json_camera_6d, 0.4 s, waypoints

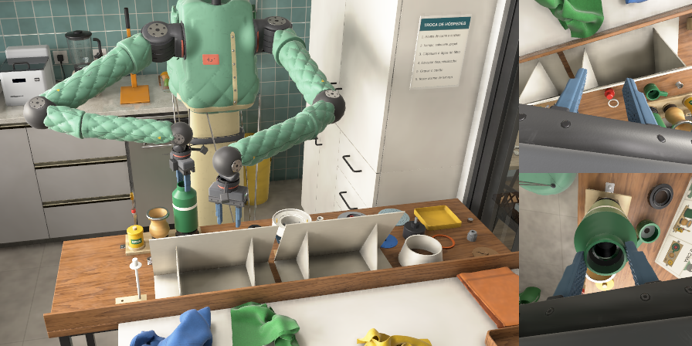R -283 44 2062, -1 87 49, 55 41 -73, 51. L -94 149 1701, -1 88 48, -96 -14 25, 48. Base. Camera 2081, 1 -88 -48
{"right": {"position": [-0.283, 0.044, 2.062], "rotation": [0.838, -0.258, 0.480, 0.545, 0.413, -0.729], "gripper": 0.051}, "left": {"position": [-0.094, 0.149, 1.701], "rotation": [-0.291, 0.453, -0.843, -0.957, -0.143, 0.254], "gripper": 0.048}, "base": [0.000, 0.000, 0.000]}

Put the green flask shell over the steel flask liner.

{"right": {"position": [-0.283, 0.047, 2.064], "rotation": [0.840, -0.258, 0.477, 0.542, 0.414, -0.732], "gripper": 0.040}, "left": {"position": [-0.094, 0.149, 1.701], "rotation": [-0.291, 0.453, -0.842, -0.957, -0.143, 0.254], "gripper": 0.048}, "base": [0.000, 0.000, 0.000]}
